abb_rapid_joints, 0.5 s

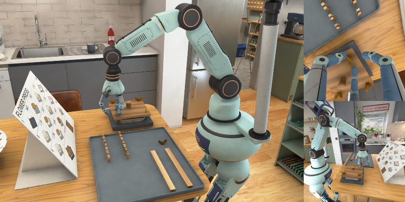R joints 4 22 93 1 58 54, 504 -35 1037, 0 0 -100, 52 -86 0, 44, tips 0 -30 146, 26 15 147, -26 15 147. Torso joints 287. Base. Camera 654 996 1545, -28 -87 -40, -96 29 2
MoveAbsJ [4.1,22.2,93.2,0.8,57.7,54.4], vmax, fine, tool0;
g_MoveTo 43.6;
Set_thumb [0.0,-29.7,146.5];
Set_index [26.0,15.2,146.7];
Set_middle [-25.6,14.7,146.5];
Set_torso [287.1];
Set_base [0.0,0.0,0.0];

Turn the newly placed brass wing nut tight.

MoveAbsJ [8.0,24.2,89.8,1.4,59.2,50.6], vmax, fine, tool0;
g_MoveTo 43.9;
Set_thumb [0.0,-29.9,146.6];
Set_index [25.9,15.1,146.7];
Set_middle [-25.9,15.6,146.5];
Set_base [0.2,-0.1,0.0];
